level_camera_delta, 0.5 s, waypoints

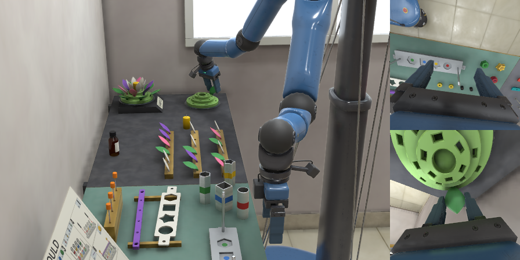R 76 850 2424, 24 94 24, -72 1 69, 44. L 167 701 1051, 0 100 0, 2 0 -100, 94. Base. Camera 1729, -1 40 92, 100 1 0

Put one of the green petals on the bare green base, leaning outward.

R501510501493500506495 L499499501500500500500 B500500500
